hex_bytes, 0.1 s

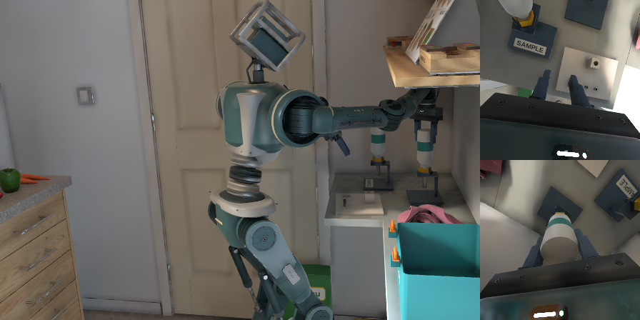R 655 443 1904, -1 100 0, -56 0 83, 54. L 386 498 2017, 48 87 -8, -17 0 -99, 36. Base. Camera 675, -2 24 97, 100 6 0

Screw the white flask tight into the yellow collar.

80180080580080096F8A8800800800800800800AC6800800800
